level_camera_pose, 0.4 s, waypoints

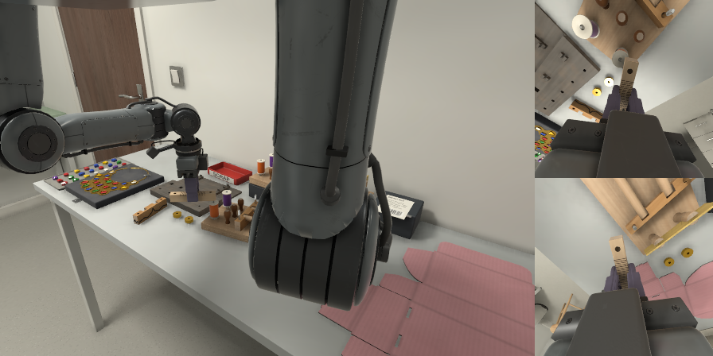R 110 391 554, -1 100 0, 83 1 56, 17. L -200 392 735, 0 100 0, 7 0 -100, 17. Base. Camera 503, 0 42 91, 100 -1 0
R528598389499600500583501556017 L450598434500600500507500400017 B500500500

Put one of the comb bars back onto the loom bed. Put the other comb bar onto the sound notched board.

R540598404500600500599500487000 L466598441501600500574500432000
